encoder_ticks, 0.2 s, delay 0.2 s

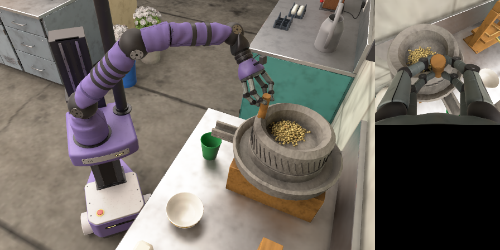R joints -60 36 28 64 115 -70 -10, 387 602 385, 73 21 -65, 29 -96 1, 14, tips 21 -13 147, 18 17 147, -18 15 144, -18 -13 145. Torso joints 515. Camera 1016 94 1018, -67 24 -70, 33 94 1
1361,2454,2366,2772,3358,1247,1935,14,21,-13,147,18,17,147,-18,15,144,-18,-13,145,515

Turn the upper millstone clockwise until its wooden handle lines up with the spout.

1378,2434,2364,2812,3344,1286,1947,48,18,-33,147,18,33,147,-18,34,147,-18,-32,146,515
